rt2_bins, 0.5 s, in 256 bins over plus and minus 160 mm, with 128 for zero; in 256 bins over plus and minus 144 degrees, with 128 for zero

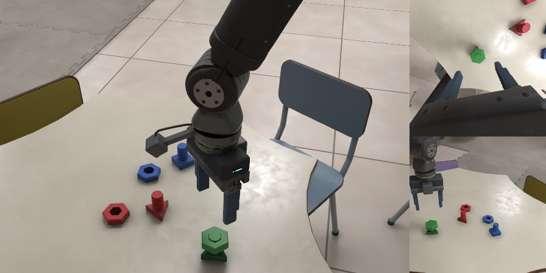R 398 328 665, 1 0 -100, 100 1 1, 75. Camera -36 587 1172, 70 -39 -60, -49 -87 -1

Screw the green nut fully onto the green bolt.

1 128 128 128 128 128 128 81
